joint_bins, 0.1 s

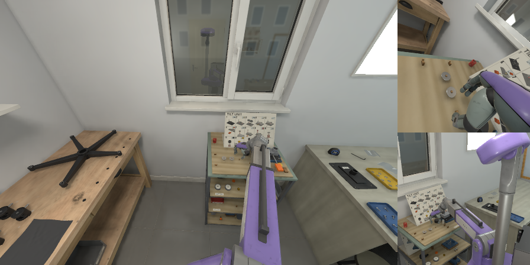R joints 34 89 120 31 -68 -62, 644 -293 91, 0 -3 -100, 94 35 -1, 47, tips 15 17 122, 23 78 123, 6 78 123, -8 32 78, -18 32 71. Torso joints 703. Base. Camera 41 150 798, 79 -18 -59, -23 -97 0

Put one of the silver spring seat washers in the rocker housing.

119 126 125 118 139 150 128 128 128 128 128 128 128 128 128 128 128 128 128 128 128 128 128 128 128 128
